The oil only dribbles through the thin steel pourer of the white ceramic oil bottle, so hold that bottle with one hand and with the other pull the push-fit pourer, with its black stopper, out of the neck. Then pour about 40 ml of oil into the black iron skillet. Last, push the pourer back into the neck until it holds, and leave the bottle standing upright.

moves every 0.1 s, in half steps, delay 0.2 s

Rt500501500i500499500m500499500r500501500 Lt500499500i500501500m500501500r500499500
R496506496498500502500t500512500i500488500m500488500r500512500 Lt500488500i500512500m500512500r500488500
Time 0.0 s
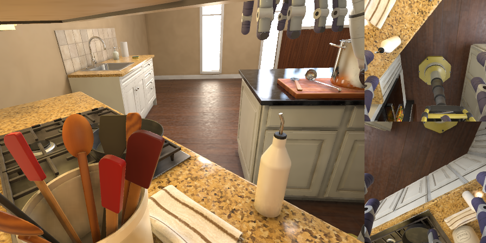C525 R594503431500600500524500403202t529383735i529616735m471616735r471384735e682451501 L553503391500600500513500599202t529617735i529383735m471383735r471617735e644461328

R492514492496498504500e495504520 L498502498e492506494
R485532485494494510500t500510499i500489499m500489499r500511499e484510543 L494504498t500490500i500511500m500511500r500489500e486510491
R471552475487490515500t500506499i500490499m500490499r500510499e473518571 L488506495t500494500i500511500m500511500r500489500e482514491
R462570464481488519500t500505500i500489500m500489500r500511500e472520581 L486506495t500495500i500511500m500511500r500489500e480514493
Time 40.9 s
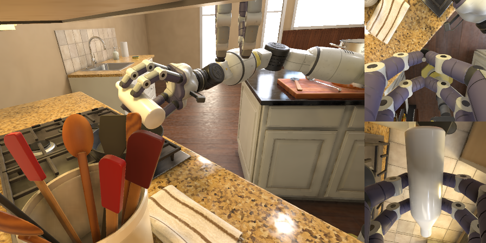C525 R463548390426502432512402485050t530463733i529539733m471538733r471464733e616544521 L532514382500600500513500599001t530511734i529485734m471489733r471509733e624479326

R492508500483500487500 Li501527486
R494504500486500491500 Li501527486
R496506500490500494500 Li501527486
R498500500 Li501527487
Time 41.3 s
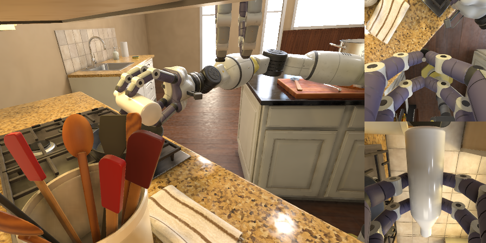C525 R461550390426500432502400497050t530463733i529539733m471538733r471464733e615550520 L532514382500600500513500599001t530511734i529485734m471489733r471509733e624479326

Li501527487
Li501527486
R500498500498500498500 Li501527486
Li502527486
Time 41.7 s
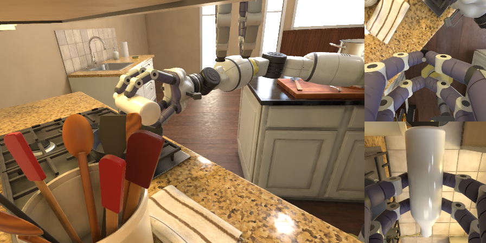C525 R460550390426500433501400500050t530463733i529539733m471538733r471464733e615551520 L532514382500600500513500599001t530511734i529485734m471489733r471509733e624479326

Li502527487
Li502527487
Li502527486
Li502527486
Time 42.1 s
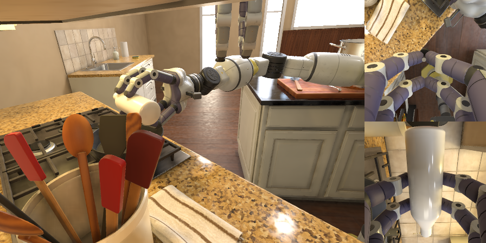C525 R460550390426500433500400500050t530463733i529539733m471538733r471464733e615551520 L532514382500600500513500599001t530511734i529485734m471489733r471509733e624479326

R500496500 Li502527486
R500494500498500496500 Li502527487
R500494500496500496500 Li502527487
Li502527486
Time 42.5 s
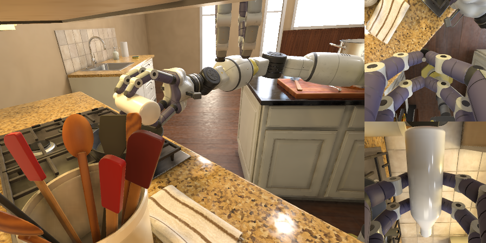C525 R460550390426500433499400501050t530463733i529539733m471538733r471464733e615551520 L532514382500600500513500599001t530511734i529485734m471489733r471509733e624479326

Li502527486
Li502527486
Li502527487
Li502527487
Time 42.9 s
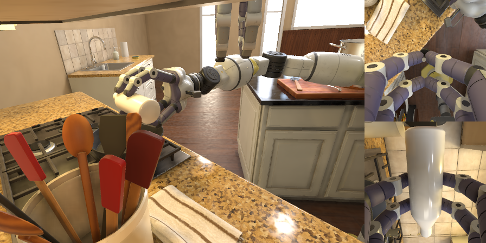C525 R460550390426500433498400502050t530463733i529539733m471538733r471464733e615550520 L532514382500600500513500599001t530511734i529485734m471489733r471509733e624479326

Li502527486
R500496500498500498500 Li502527486
Li502527486
Li502527487
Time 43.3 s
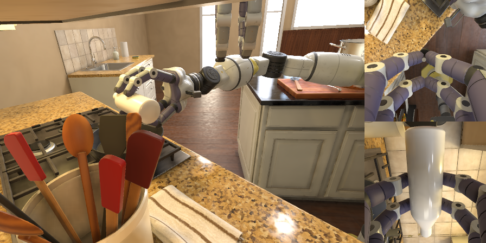C525 R460550390426500433498400502050t530463733i529539733m471538733r471464733e615550520 L532514382500600500513500599001t530511734i529485734m471489733r471509733e624479326

Li502527487
Li502527486
Li502527486
Li502527486
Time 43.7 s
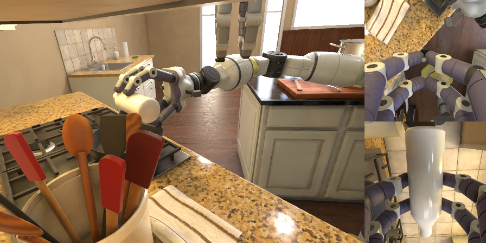C525 R460549390426500433498400502050t530463733i529539733m471538733r471464733e615550520 L532514382500600500513500599001t530511734i529485734m471489733r471509733e624479326

Li502527487
Li502527487
Li502527486
Li502527486
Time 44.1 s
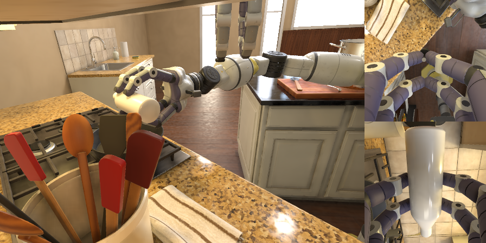C525 R460549390426500433498400502050t530463733i529539733m471538733r471464733e615550520 L532514382500600500513500599001t530511734i529485734m471489733r471509733e624479326

Li502527486
Li502527487
Li502527487
Li502527486
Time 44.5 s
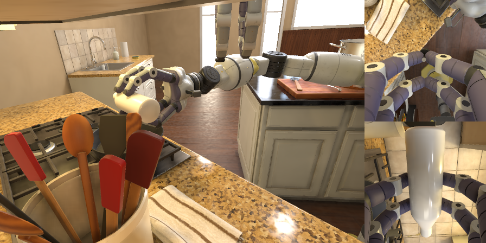C525 R460549390426500433498400502050t530463733i529539733m471538733r471464733e615550520 L532514382500600500513500599001t530511734i529485734m471489733r471509733e624479326

Li502527486
Li502527486
Li502527487
Li502527487
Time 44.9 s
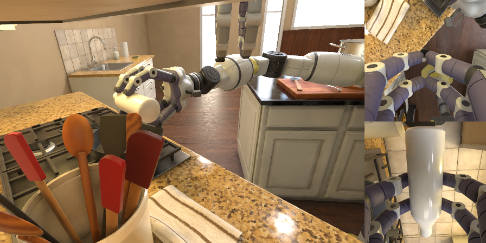C525 R460549390426500433498400502050t530463733i529539733m471538733r471464733e615550520 L532514382500600500513500599001t530511734i529485734m471489733r471509733e624479326

Li502527486
Li502527486
R500502500502500502500 Li502527486
R500508500508500508500 Li502527487
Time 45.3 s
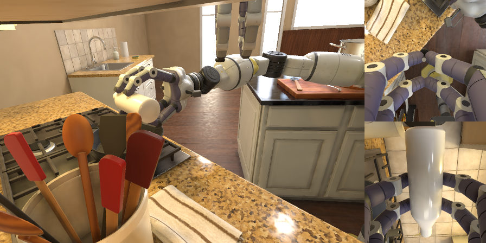C525 R460549390426500433498400502050t530463733i529539733m471538733r471464733e615550520 L532514382500600500513500599001t530511734i529485734m471489733r471509733e624479326

R502516500517500515500 Li502527487
R502522500523500519500 Li502527486
R508512498527500523500 Li502527486
R512502499527500523500 Li502527486
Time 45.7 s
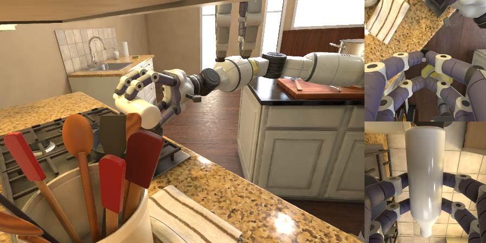C525 R460552390426500433507401491050t530463733i529539733m471538733r471464733e615552520 L532514382500600500513500599001t530511734i529485734m471489733r471509733e624479326

R516484497527500523500 Li502527487
R520478497529500523500 Li502527487
R522472495529500523500 Li502527486
R522472499527500521500 Li502527486
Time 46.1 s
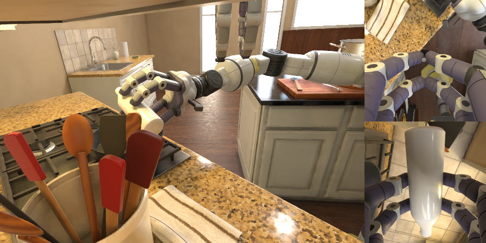C525 R464551389426500433525408472050t530463733i529539733m471538733r471464733e616545522 L532514382500600500513500599001t530511734i529485734m471489733r471509733e624479326

R522472499527500519500 Li502527486
R522472499529500521500 Li502527487
R524472495529500521500 Li502527487
R526476495529498521500e520428491 Li502527486
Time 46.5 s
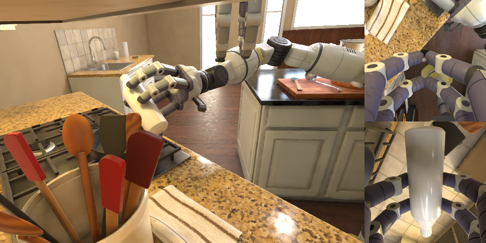C525 R468546389426501433540421454050t530463733i529539733m471538733r471464733e619531522 L532514382500600500513500599001t530511734i529485734m471489733r471509733e624479326

R530482495527496521500 Li502527486
R534486495527494523500 Li502527486
R540494496525494525500 Li502527487
R546498494525492525500e513472517 Li502527487
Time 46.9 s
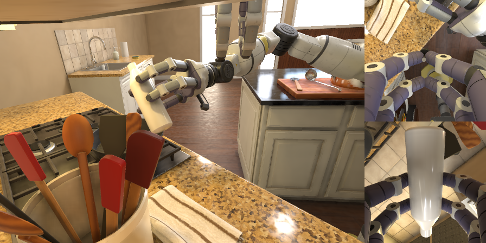C525 R474543388427502432554440441050t530463733i529539733m471538733r471464733e623519522 L532514382500600500513500599001t530511734i529485734m471489733r471509733e624479326

R552506492525488523500e511484526 Li502527486
R554508492523486523500e509496534 Li502527486
R554514492521484523500e504508538 Li502527486
R556516490523484525500e504512538 Li502527486
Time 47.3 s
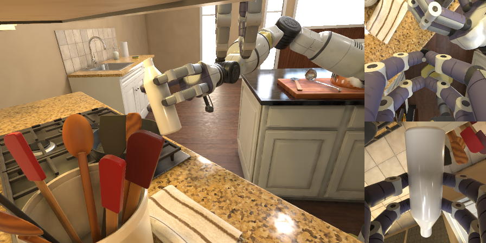C525 R485543387431501427567462436050t530463733i529539733m471538733r471464733e626513526 L532514382500600500513500599001t530511734i529485734m471489733r471509733e624478326

R558514491523484525500e504512538 Li502527487
R565516489521482525500e506508536 Li502527487
R575524487519480523500 Li502527486
R583538486515480521500 Li502527486
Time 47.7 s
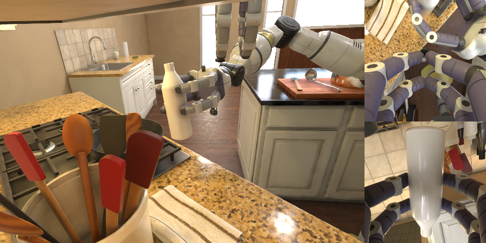C525 R498548385440501420579489440050t530463733i529539733m471538733r471464733e628513532 L532514382500600500513500599001t530511734i529485734m471489733r471509733e624479326

R587550484509480514500e503518534 Li502527486
R583554486502480508500e499522528 Li502527486
R571546485498482502500 Li502527486
R557538488496486500500 Li502527487
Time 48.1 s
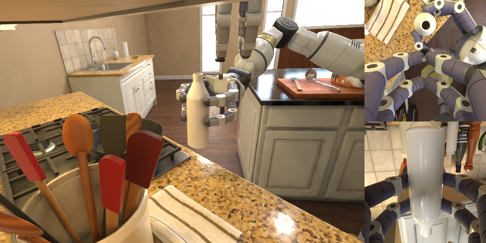C525 R514556382448501414586500448050t530463733i529539733m471538733r471464733e629515539 L532514382500600500513500599001t530511734i529485734m471489733r471509733e624479326

R540526490498490500500 Li502527487
R526518493498492500500 Li502527486
R512506497 Li502527486
R504502500500496498500 Li502527486
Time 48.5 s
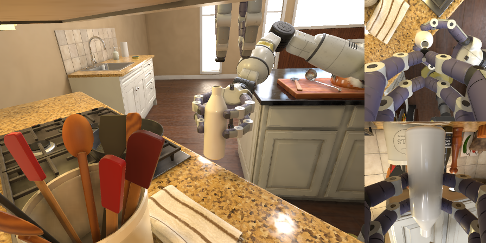C525 R523562380454499411589500454050t530463733i529539733m471538733r471464733e628520542 L532514382500600500513500599001t530511734i529485734m471489733r471509733e624478326

Li502527486
R500496500 Li502527487
Li502527487
Li502527486
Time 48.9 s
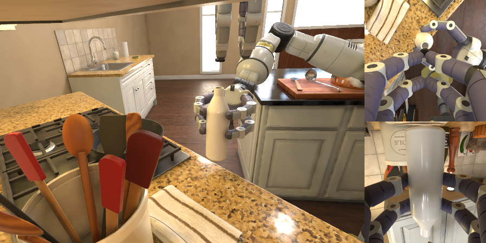C525 R523563380455500411589499455050t530463733i529539733m471538733r471464733e628520542 L532514382500600500513500599001t530511734i529485734m471489733r471509733e624478326

Li502527486
Li502527486
Li502527486
Li502527487
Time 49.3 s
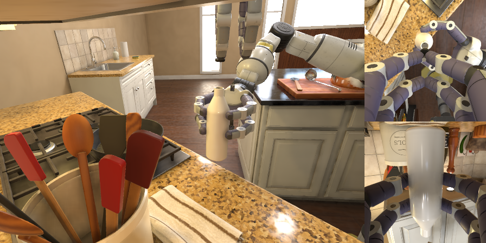C525 R523563380455500411589499455050t530463733i529539733m471538733r471464733e628520542 L532514382500600500513500599001t530511734i529485734m471489733r471509733e624478326

Li502527487
Li502527486
Li502527486
Li502527486
